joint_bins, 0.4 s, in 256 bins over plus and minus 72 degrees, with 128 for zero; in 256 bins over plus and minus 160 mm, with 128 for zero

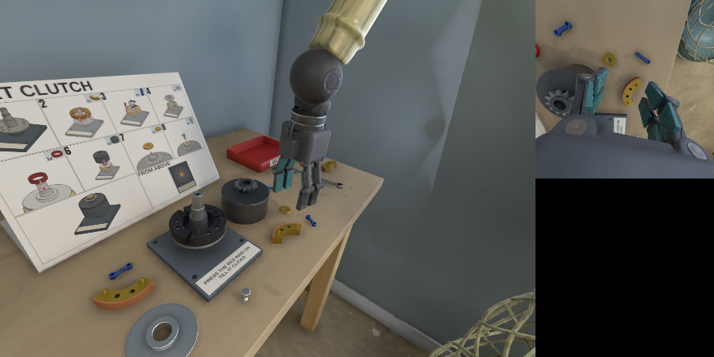R joints 143 22 0 117 -38 -29 -8, 638 -349 90, 0 -1 -100, -48 88 0, 63. Torso joints 668. Camera 804 76 375, -20 -84 -50, -98 18 10

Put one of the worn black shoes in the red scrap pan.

116 136 147 102 121 105 88 143 128
